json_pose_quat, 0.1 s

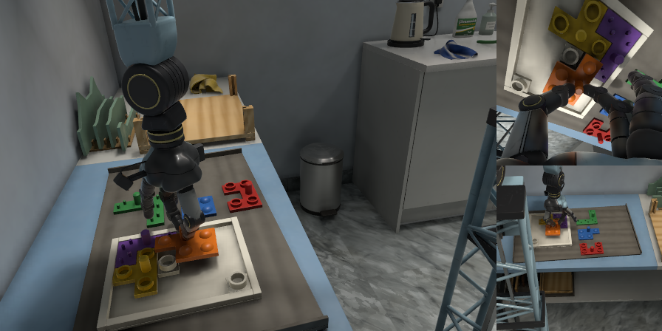R 544 -214 80, 0 -1 -100, 45 -90 0, 11, tips 0 -18 174, 30 94 176, 0 16 177, -30 100 175. Camera 507 384 506, -14 -87 -46, -98 20 -6
{"arm": {"position": [0.544, -0.214, 0.080], "rotation": [0.002, 0.973, 0.229, -0.002], "gripper": 0.011, "thumb": [0.000, -0.018, 0.174], "index": [0.030, 0.094, 0.176], "middle": [0.000, 0.016, 0.177], "ring": [-0.030, 0.100, 0.175]}}

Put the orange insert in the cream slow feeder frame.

{"arm": {"position": [0.543, -0.215, 0.075], "rotation": [0.004, 0.970, 0.242, -0.001], "gripper": 0.000, "thumb": [0.000, 0.008, 0.161], "middle": [0.000, -0.025, 0.152], "ring": [-0.030, 0.099, 0.175]}}
